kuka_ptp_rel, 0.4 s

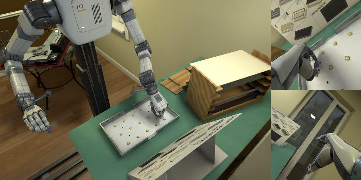R joints -42 34 20 111 10 19 28, 418 -420 171, 82 7 -57, 57 5 82, 96, tips 15 -12 123, 21 106 124, 4 106 125, -13 107 122, -28 104 102. L joints 24 10 -40 83 0 -66 39, 582 63 27, -1 0 -100, -100 4 1, 1, tips 18 -34 107, 18 -56 109, 7 -45 62, -11 -43 56, -22 -42 51. Torso joints 880. Base. Camera 993 -363 763, -60 43 -68, 62 79 -5

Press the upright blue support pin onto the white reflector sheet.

R: PTP_REL {A1 0.05, A2 0.05, A3 -0.02, A4 -0.09, A5 0.02, A6 0.02, A7 0.03}
L: PTP_REL {A1 -0.03, A2 -0.15, A3 -0.06, A4 -0.70, A5 -0.16, A6 0.61, A7 0.08}
L: GRIP(0.0)
L: SET_thumb({thumb_x -0.9, thumb_y 5.0, thumb_z 2.0})
L: SET_index({index_x -0.7, index_y -4.0, index_z 1.9})
